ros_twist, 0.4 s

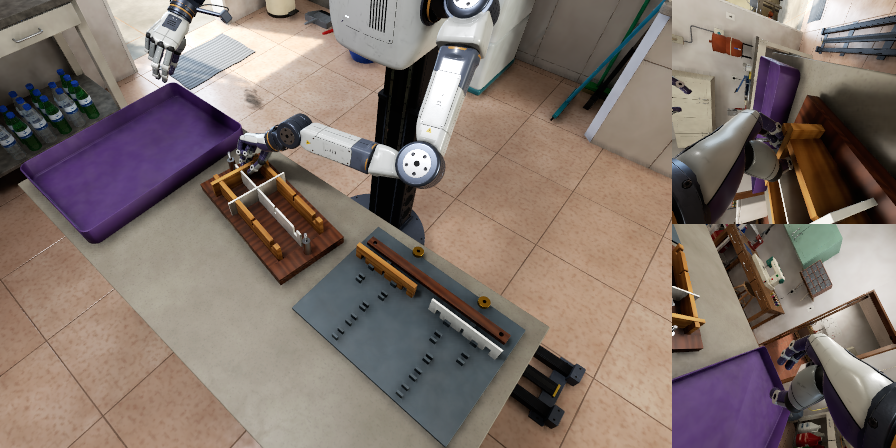R 484 -365 287, 45 -15 -88, 79 53 31, 37, tips 15 21 124, 24 72 125, 6 73 125, -10 40 66, -21 39 60. L 456 -142 69, 55 -19 -81, 23 97 -6, 7, tips 15 -34 124, 24 -56 125, 7 -56 126, -10 -43 56, -22 -41 51. Base. Camera 907 588 905, -44 -40 -80, -66 75 -1

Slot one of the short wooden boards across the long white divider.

right_twist: {linear: {x: 0.000, y: 0.000, z: 0.000}, angular: {x: 0.00, y: 0.00, z: 0.00}}
right_gripper: {position: 0.037}
right_thumb: {thumb_x: 0.000, thumb_y: 0.000, thumb_z: 0.000}
right_index: {index_x: 0.000, index_y: 0.000, index_z: 0.000}
right_middle: {middle_x: 0.000, middle_y: 0.000, middle_z: 0.000}
right_ring: {ring_x: 0.000, ring_y: 0.000, ring_z: 0.000}
right_little: {little_x: 0.000, little_y: 0.000, little_z: 0.000}
left_twist: {linear: {x: 0.000, y: -0.001, z: 0.003}, angular: {x: 0.00, y: 0.00, z: 0.00}}
left_gripper: {position: 0.009}
left_thumb: {thumb_x: 0.000, thumb_y: 0.048, thumb_z: 0.014}
left_index: {index_x: 0.004, index_y: -0.025, index_z: 0.008}
left_middle: {middle_x: 0.001, middle_y: -0.024, middle_z: 0.009}
left_ring: {ring_x: 0.000, ring_y: 0.000, ring_z: 0.000}
left_little: {little_x: 0.000, little_y: 0.000, little_z: 0.000}
cmd_vel: {linear: {x: 0.000, y: 0.000}, angular: {z: 0.000}}
